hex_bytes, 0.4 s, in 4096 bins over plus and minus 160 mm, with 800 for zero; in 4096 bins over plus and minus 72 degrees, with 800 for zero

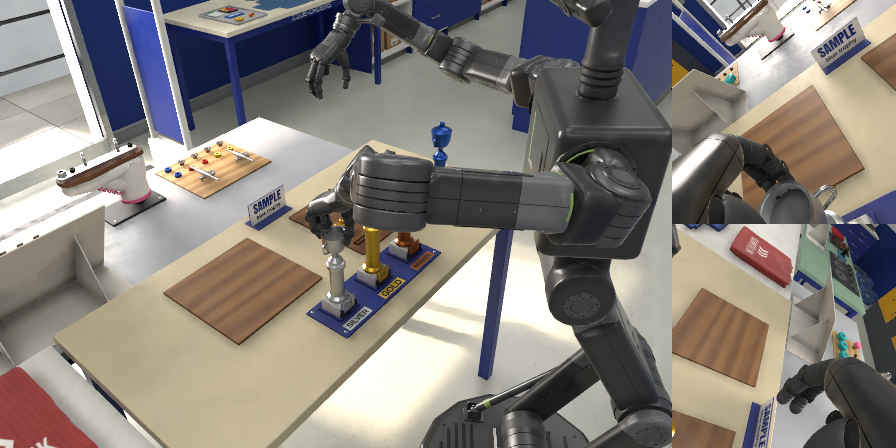R -43 551 1380, -1 100 0, -81 0 -59, 69, tips 15 5 124, 23 89 126, 7 88 126, -10 40 66, -21 39 60. L -46 711 968, 0 100 -1, 81 0 -58, 46, tips 15 -15 124, 24 -77 125, 7 -77 125, -11 -42 56, -22 -42 51. Base. Camera 926, -3 58 82, 100 6 0

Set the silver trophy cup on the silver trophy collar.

8018007FF8008008004798008008008008008008008008008008008008008008007FA80B8098037FDAAFAAD8017F27FF800800800800800800800800800800800800800800800
